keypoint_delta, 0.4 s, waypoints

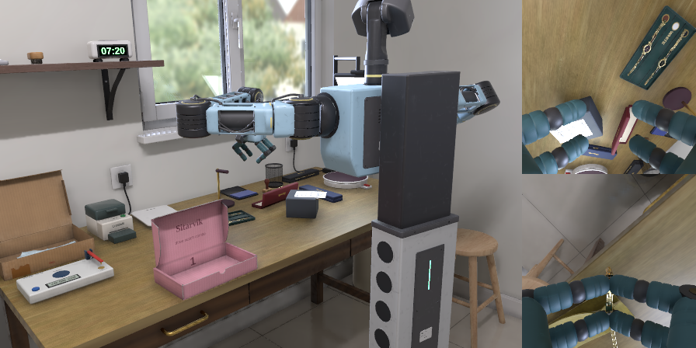R 593 555 1796, 0 100 0, -100 0 -2, 0, tips 19 -6 108, 19 7 108, -19 7 109, -19 -7 108. L -32 343 1533, 3 97 22, -87 -8 49, 36, tips 19 26 111, 19 -26 111, -19 -26 111, -19 26 111. Base. Camera 584, -1 25 97, 100 3 0

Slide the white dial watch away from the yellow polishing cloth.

R493429505500499500500499500t500503498i500495497m500495497r500505497 L500500500t500500500i500500500m500500500r500500500 B500500500
